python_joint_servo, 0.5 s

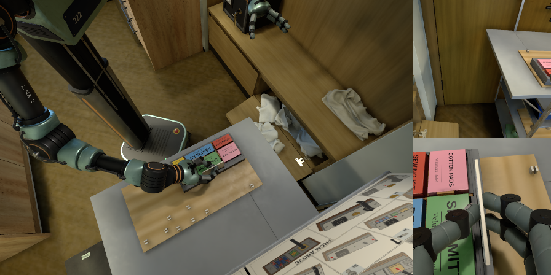R joints -3 25 90 62 -49 34, 548 -282 104, 62 45 -64, 63 -78 6, 0, tips 0 -8 144, 12 6 146, -12 6 146. L joints 21 28 67 103 -67 8, 636 269 257, 55 -81 -20, -82 -57 6, 126, tips 0 75 145, 12 -74 147, -12 -74 147. Torso joints 890. Base. Camera 602 -469 830, -14 38 -91, 96 26 -4
right.servo_j([-0.046, 0.442, 1.565, 1.083, -0.861, 0.599])
right.gripper.move(0.000)
right.move_thumb(0.000, -0.008, 0.144)
right.move_index(0.012, 0.006, 0.146)
right.move_middle(-0.012, 0.006, 0.146)
left.servo_j([0.361, 0.486, 1.163, 1.802, -1.174, 0.144])
left.gripper.move(0.126)
left.move_thumb(0.000, 0.075, 0.145)
left.move_index(0.012, -0.074, 0.147)
left.move_middle(-0.012, -0.074, 0.147)
torso.move(0.890)
base.move(0.000, 0.000, 0.000)

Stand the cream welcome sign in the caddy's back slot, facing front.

right.servo_j([-0.043, 0.431, 1.562, 1.080, -0.862, 0.595])
right.move_thumb(0.000, 0.006, 0.137)
right.move_index(0.012, -0.004, 0.141)
right.move_middle(-0.012, -0.006, 0.141)
left.servo_j([0.362, 0.486, 1.161, 1.803, -1.175, 0.143])
